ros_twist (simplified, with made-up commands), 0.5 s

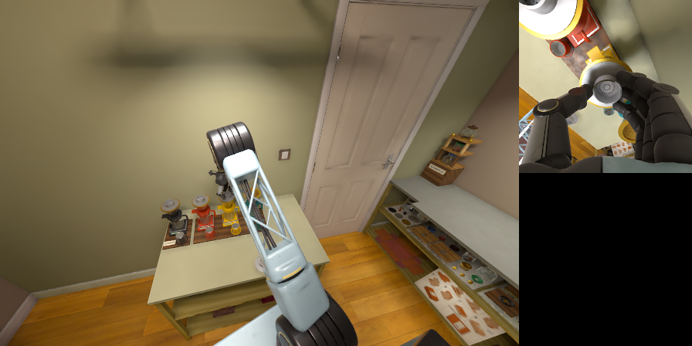R 849 -31 258, 1 0 -100, 63 -77 0, 47, tips 0 -33 176, 30 26 177, 0 37 178, -30 26 177. Base. Camera 18 163 999, 73 -38 -58, -46 -89 0

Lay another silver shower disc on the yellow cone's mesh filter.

twist: {linear: {x: 0.000, y: 0.000, z: 0.002}, angular: {x: 0.00, y: 0.00, z: 0.00}}
gripper: {position: 0.050}
thumb: {thumb_x: 0.000, thumb_y: -0.017, thumb_z: 0.004}
index: {index_x: 0.000, index_y: 0.004, index_z: 0.000}
middle: {middle_x: 0.000, middle_y: 0.029, middle_z: 0.005}
ring: {ring_x: 0.000, ring_y: 0.004, ring_z: 0.000}
cmd_vel: {linear: {x: 0.000, y: 0.000}, angular: {z: 0.000}}
